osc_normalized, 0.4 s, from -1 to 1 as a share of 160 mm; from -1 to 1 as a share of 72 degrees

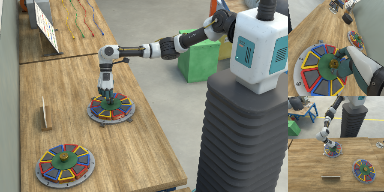R 438 -486 69, -1 -1 -100, 49 87 -1, 28, tips 15 25 124, 24 69 125, 6 68 125, -10 40 61, -21 39 54. Base. Camera 1057 852 1093, -43 -70 -57, -85 52 0

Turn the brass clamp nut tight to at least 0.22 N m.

[-0.008, 0.002, 0.002, 0.006, 0.000, -0.458, 0.73, 0.000, 0.000, 0.000, 0.000, 0.000, 0.000, 0.000, 0.000, 0.000, 0.000, 0.005, -0.008, -0.002, 0.007, -0.012, 0.000, 0.000, 0.000]
